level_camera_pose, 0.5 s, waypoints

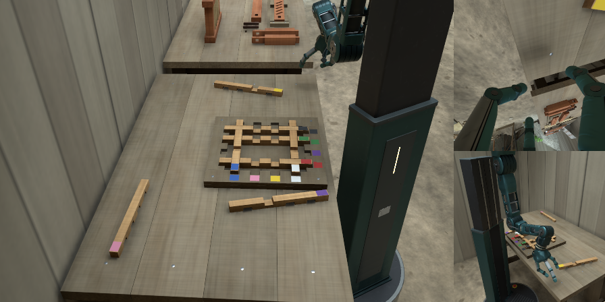R 345 799 1656, -11 89 44, -66 -40 64, 94, tips 0 -14 153, 66 38 153, -66 38 153. Base. Camera 890, -2 60 80, 100 4 0
R586700664489589544434460564094t500500500i500500500m500500500 B500500500

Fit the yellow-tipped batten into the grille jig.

R550697669484586549489449585094i499500500
